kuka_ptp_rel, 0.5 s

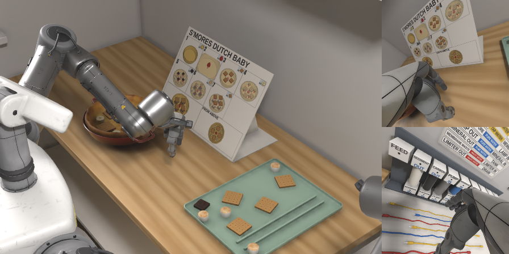R joints 64 71 -38 81 -115 80 -145, 714 -409 238, 0 0 -100, 97 -26 0, 104, tips 9 -10 133, 25 112 135, 7 113 135, -11 113 131. L joints 77 77 -92 136 50 -91 127, 561 334 103, 0 1 -100, -69 -72 0, 26, tips 14 -21 134, 17 -80 136, 6 -47 80, -11 -43 71. Torso joints 688. Base. Camera -81 -942 1163, 39 72 -57, 87 -48 -1

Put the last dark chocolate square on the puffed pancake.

L: PTP_REL {A1 1.84, A2 -11.33, A3 -1.20, A4 2.74, A5 -5.06, A6 0.22, A7 -3.70}
